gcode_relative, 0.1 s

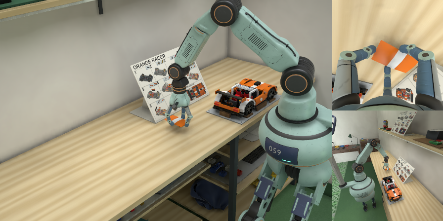R 156 -449 52, 0 0 -100, -5 -100 0, 61, tips 0 -38 147, 34 19 147, -34 19 146. Base. Camera 1339 641 928, -63 -63 -45, -69 72 -5

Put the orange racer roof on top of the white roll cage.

G91 G1 X-0.8 Y0.5 Z2.0 A0.0 B0.0 C-0.5 S46.4
